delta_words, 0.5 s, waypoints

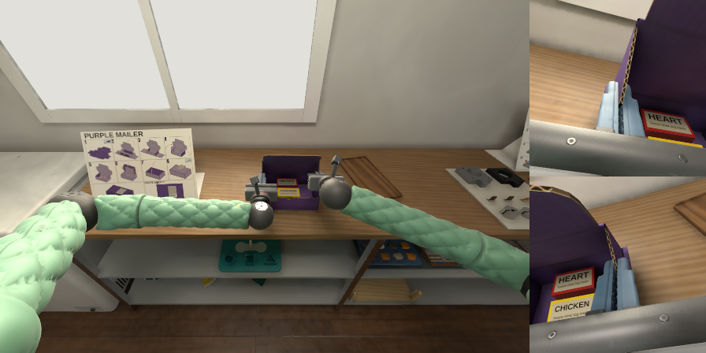R 203 511 606, 2 43 90, 100 0 -2, 3. L -11 537 627, 2 8 100, 100 0 -2, 2. Base. Head 0 40. Camera 1479, 0 65 76, 100 0 0

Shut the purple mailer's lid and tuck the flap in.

R up 9 near 22 tipaway 0 open 11 L away 1 tipaway 0 close 2 B500500500 E501500
